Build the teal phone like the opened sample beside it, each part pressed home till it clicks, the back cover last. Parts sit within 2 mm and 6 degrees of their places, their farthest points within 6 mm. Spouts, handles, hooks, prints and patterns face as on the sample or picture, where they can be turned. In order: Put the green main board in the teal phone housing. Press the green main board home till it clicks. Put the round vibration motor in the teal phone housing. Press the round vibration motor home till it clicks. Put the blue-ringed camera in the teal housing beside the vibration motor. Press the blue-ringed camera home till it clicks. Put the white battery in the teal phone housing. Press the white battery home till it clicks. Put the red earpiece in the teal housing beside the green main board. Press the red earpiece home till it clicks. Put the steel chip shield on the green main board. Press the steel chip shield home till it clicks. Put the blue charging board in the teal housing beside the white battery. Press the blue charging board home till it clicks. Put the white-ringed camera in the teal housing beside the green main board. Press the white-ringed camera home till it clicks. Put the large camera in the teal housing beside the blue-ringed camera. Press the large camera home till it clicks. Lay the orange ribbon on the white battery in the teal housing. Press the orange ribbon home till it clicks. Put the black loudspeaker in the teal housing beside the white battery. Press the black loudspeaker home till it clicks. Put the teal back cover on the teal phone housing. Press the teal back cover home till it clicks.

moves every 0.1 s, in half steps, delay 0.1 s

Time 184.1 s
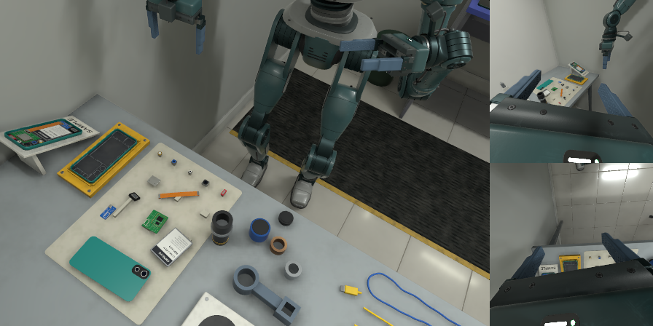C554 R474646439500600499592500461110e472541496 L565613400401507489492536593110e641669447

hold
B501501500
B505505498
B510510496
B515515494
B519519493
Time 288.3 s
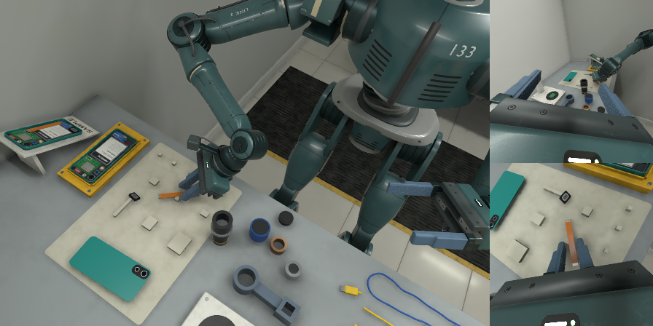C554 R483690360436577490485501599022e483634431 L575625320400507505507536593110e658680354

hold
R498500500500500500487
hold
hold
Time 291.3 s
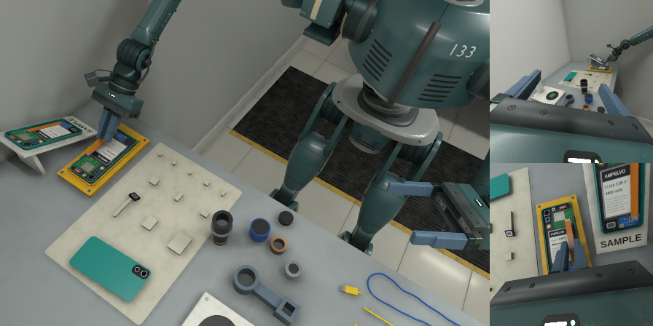C554 R432685392465576446416500554012e488607477 L576625320400507505507536593110e658680354

R502506500
R502512500
R500512500
R500508500
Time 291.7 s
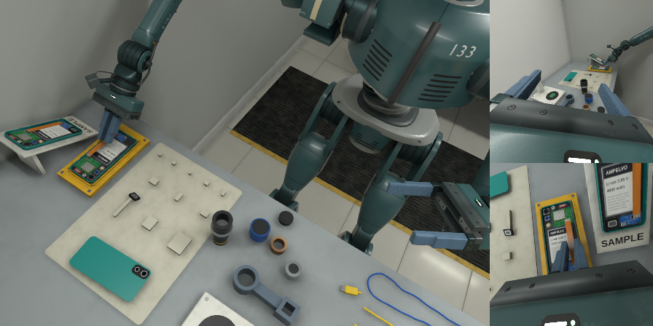C554 R432686392465576446416500554012e488607477 L576625320400507505507536593110e658680354

hold
R500502500500500500504
hold
hold
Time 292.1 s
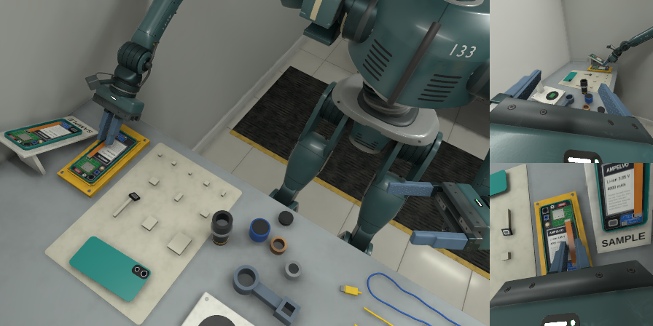C554 R432687392465576446416500554016e488608477 L576625320400507505507536593110e658680354

R500496500
R500494498
R492492486
R486496478
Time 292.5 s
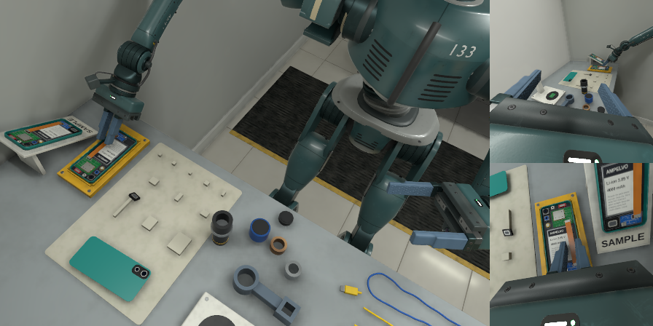C554 R432686392465576446416500554016e488608477 L576625320400507505507536593110e658680354

R488498482
hold
hold
hold
hold
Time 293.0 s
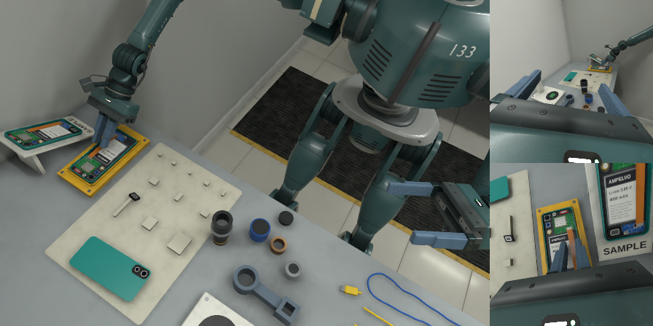C554 R430686389465576446416500554016e487609474 L575625320400507505507536593110e658680354

hold
R500500500500500500485
hold
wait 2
R500506500
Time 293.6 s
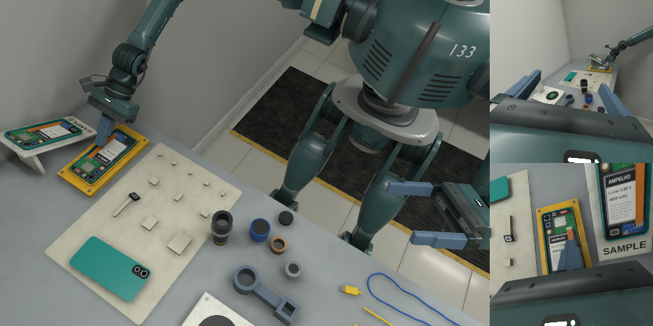C554 R430686389465576446416500554000e487609474 L575625320400507505507536593110e658680354

R500514502
R500520504
R500522504
R500526506
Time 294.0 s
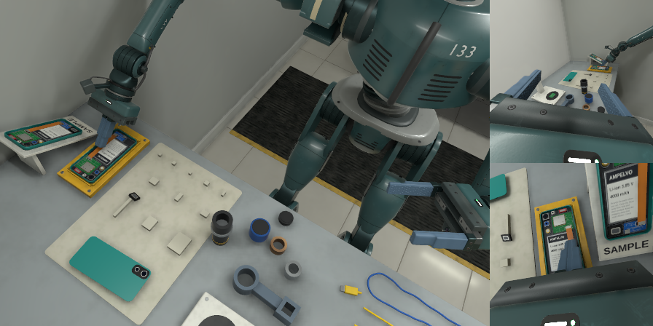C554 R430687389465576445416500554000e487610474 L576625320400507505507536593110e658680354

R502532506
R502534508
hold
hold
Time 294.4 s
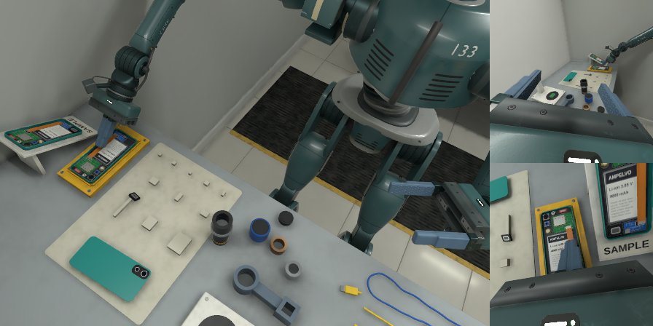C554 R430687389464574444416500554000e487610474 L576625320400506505507536593110e658680354

R500520502
R500506498
R500494498
R502484496
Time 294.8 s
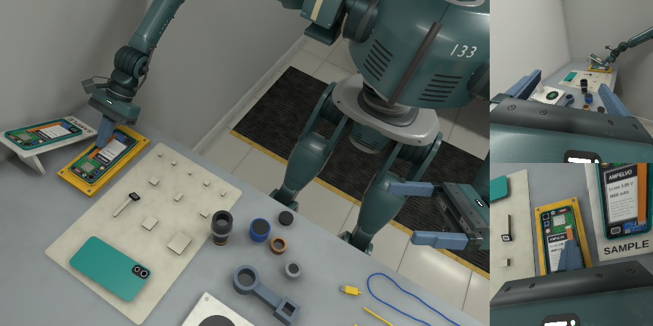C554 R430687389465576445416500554000e487610474 L576625320400506505507536593110e658681354

R510474486500502500500
R520476472500504502533
R534484454498506502500
R548490438496506502500
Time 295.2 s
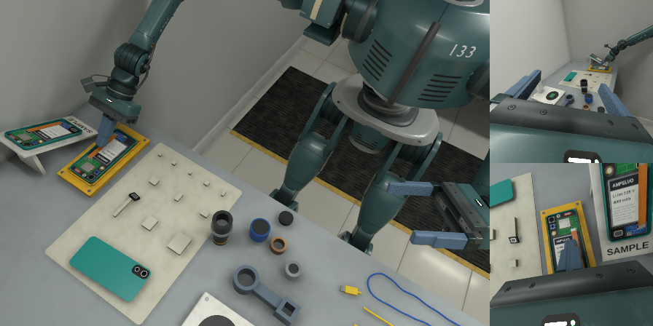C554 R432684386464576446417500555003e487609474 L576625320400507505507536593110e658680354

R556494428496508502500
R560496420496510502500
R560502422496510504500e482524454
R558506426496510504500
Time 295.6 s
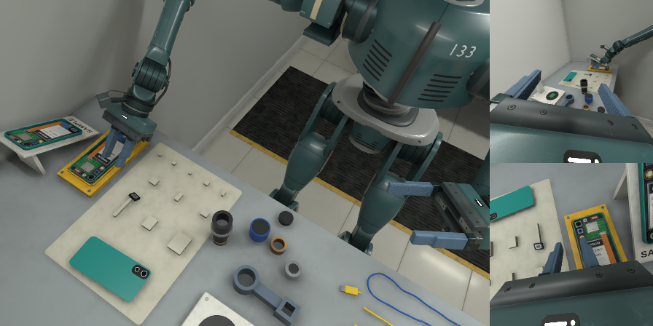C554 R443682372460574446420500560033e484613469 L576625320400507505507536593110e658680354

R548508438496508504500
R538514450496506502500
R524514468
R514514482500502500500
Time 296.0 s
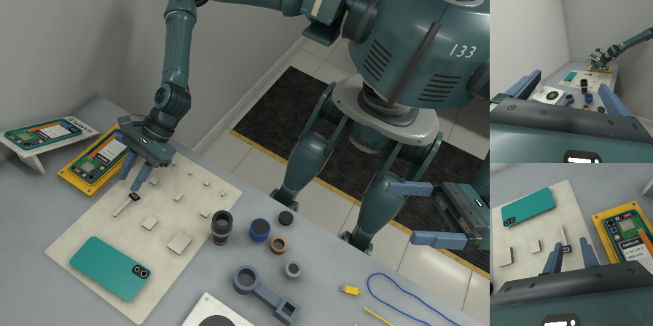C554 R453684359455572447424500564033e482619459 L576625320400507505507536593110e658680354

R506510492
hold
hold
hold
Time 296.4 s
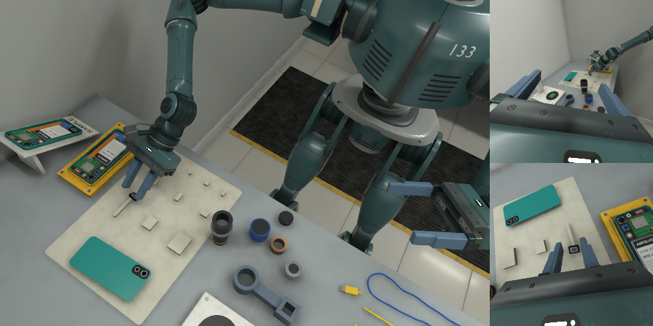C554 R455686356454572447424500565033e481621456 L576625320400507505507536593110e658680354

hold
R500514502498502500500
R498526502496506502500
R498526502
R500518500
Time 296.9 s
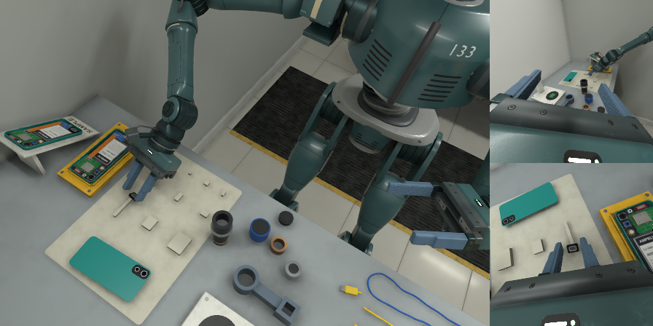C554 R455689356453570447426500567033e481622456 L575625320400507505507536593110e658680354

hold
R500504500
hold
R500500500500500500486
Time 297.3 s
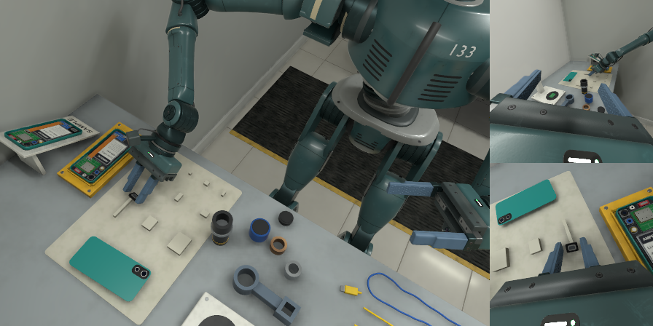C554 R455691356452570447426500567033e482623455 L576625320400507505507536593110e658680354

hold
hold
hold
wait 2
R500488500
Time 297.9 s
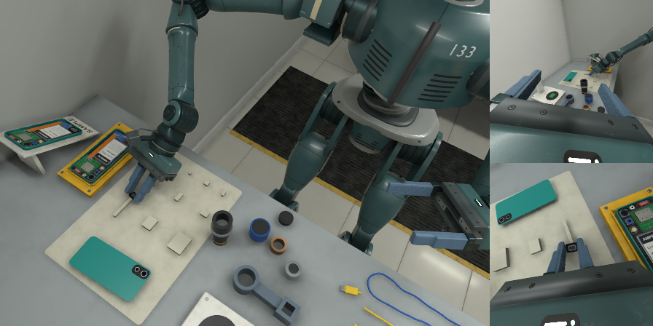C554 R455691356452570447426500567022e482623455 L575625320400507505507536593110e658680354

R498476502
R494466518506498496500
R490466538512494490500
R484470560518492484500
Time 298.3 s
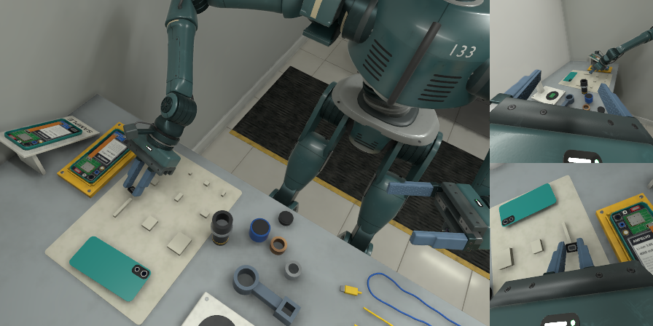C554 R454686359454573449425500566022e481621457 L575625320400507505507536593110e658680354

R480482576522492482500
R476490584526490480500
R478498586526488478500
R480502582526488480500
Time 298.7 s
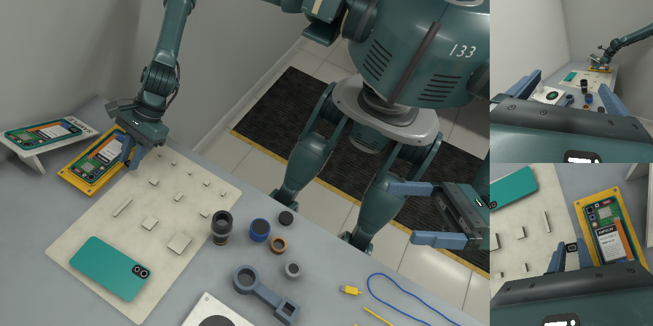C554 R450682375468585459421500561022e483613466 L576625320400507505507536593110e658680354

R480508580526490482500
R484512568522492484500
R486514556518492486500
R492516536512494492500
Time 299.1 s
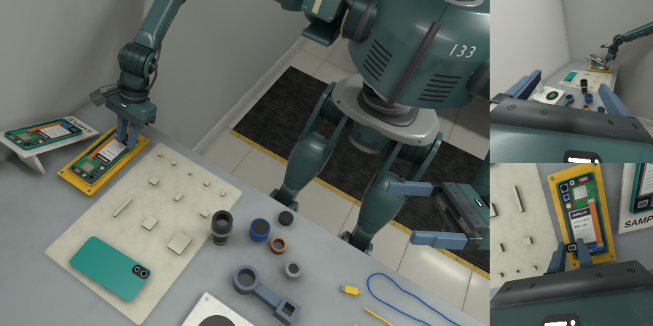C554 R446684390481594472417500556022e485610471 L575625320400507505507536593110e658680354

R494516522508498496500
R498512510
hold
hold
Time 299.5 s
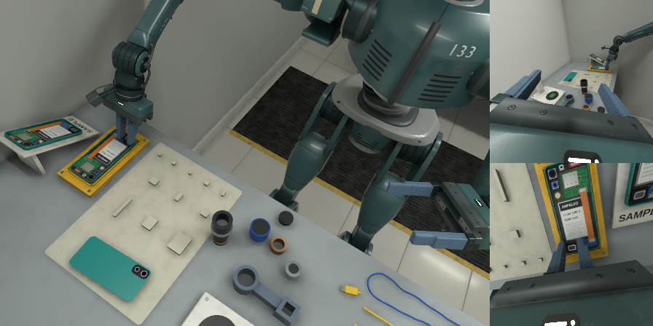C554 R445686394485596476416500554022e485610471 L575625320400507505507536593110e658680354

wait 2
R500506500
R500510500
R500510500
R500506500
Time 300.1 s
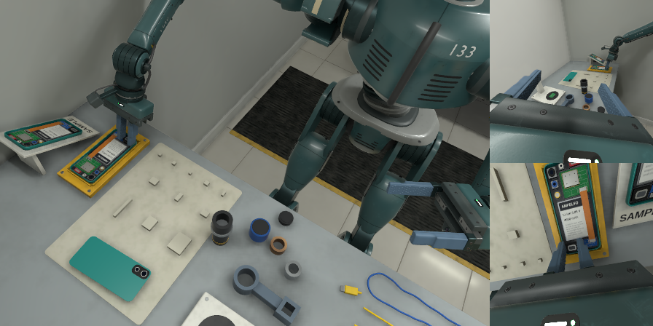C554 R445687394485596476416500554022e485610471 L576625320400507505507536593110e658680354

hold
R500500500500500500504
hold
hold
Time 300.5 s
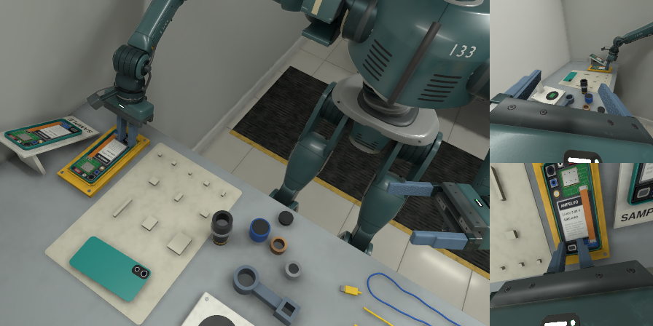C554 R445688394485596476416500554022e485611471 L575625320400507505507536593110e658680354

R500498500
R500494500
R498494498
R498496496
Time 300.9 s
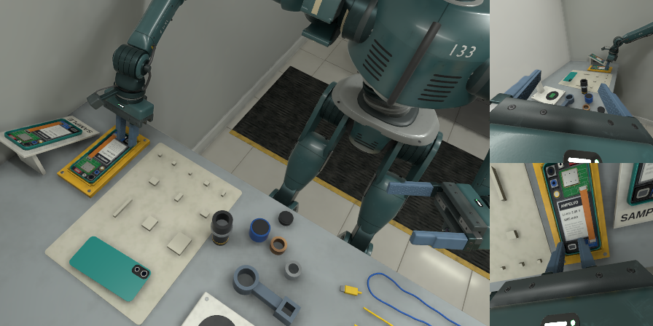C554 R445688394485596476416500554026e485611471 L575625320400507505507536593110e658680354

R498500496
hold
R500500500
hold
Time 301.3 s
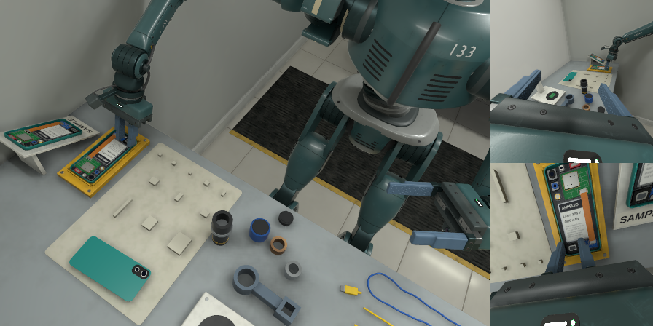C554 R445687393485596476416500554026e485611471 L575625320400507505507536593110e658680354

R500500500500500500474
hold
hold
hold
hold
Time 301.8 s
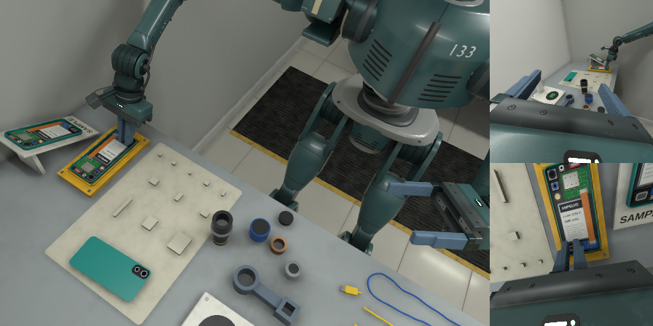C554 R445687393485596476416500554005e485611471 L575625320400507505507536593110e658680354

hold
hold
R500508500
R500516500
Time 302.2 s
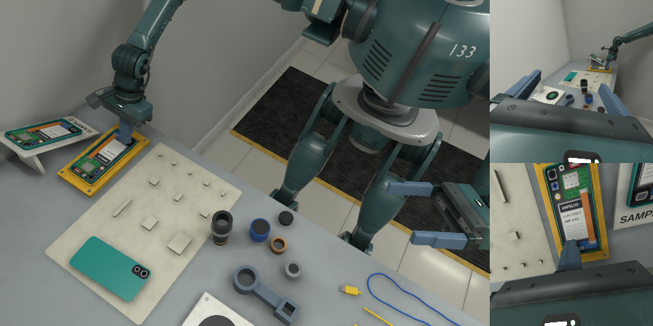C554 R445687393485596476416500554000e485611471 L575625320400507505507536593110e658680354

R500520502
R500520504
R500524506
R500528506
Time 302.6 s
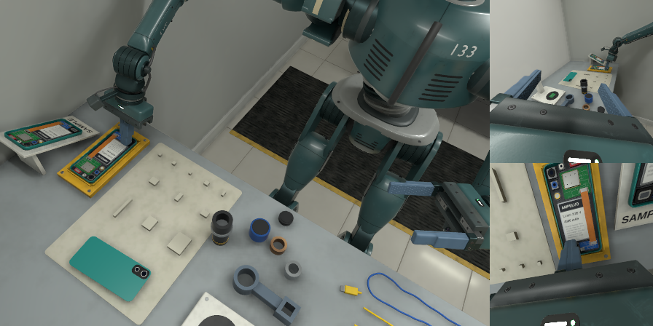C554 R445688393484596475416500554000e485611470 L576625320400506505507536593110e658680354

R502530506
R500528506
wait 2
R500516504
R500504500
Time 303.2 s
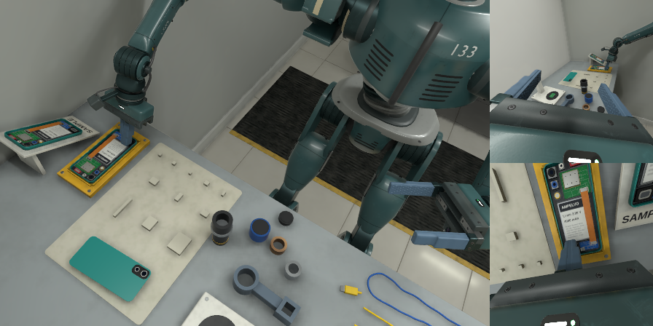C554 R445689393484595475416500554000e485611471 L576625320400506505507536593110e658680354

R500494500
R500482498
R502470492498494502500
R508466484496486502540
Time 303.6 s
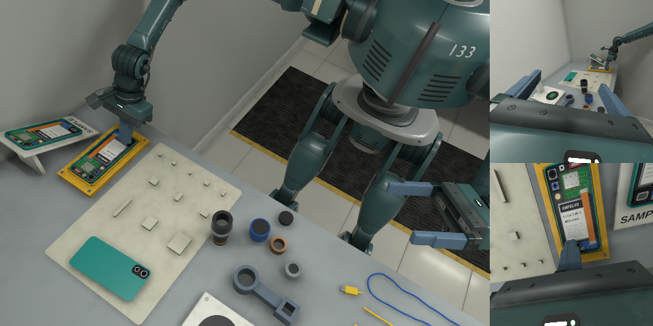C554 R445686393485596476416500554000e485611471 L575625320400507505507536593110e658681354

R512472474494478502540
R516478466492472504540
R518484460492466504540
R520486458490464504540
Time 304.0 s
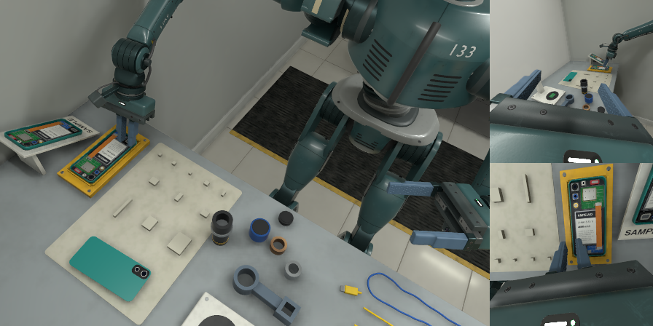C554 R448681388487594469408500539022e485610471 L575625320400507505507536593110e658680354

R520490456488462504540
R520492458488464502540
R520494458490464500539
R520496458490464500500
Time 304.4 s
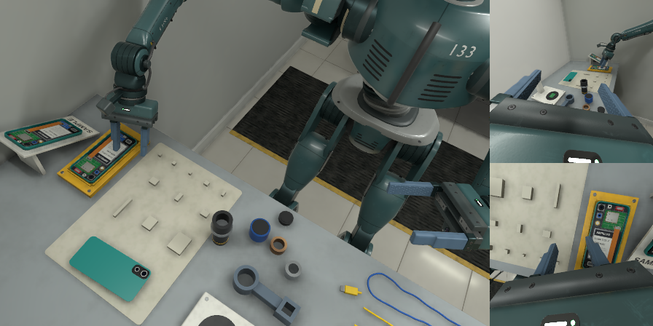C554 R452679379494591460401500513058e484611469 L576625320400507505507536593110e658680354

R520498460488464500500
R520498462488464500500e490502476
R516500466492470500500e492504476
R512498470492476500500
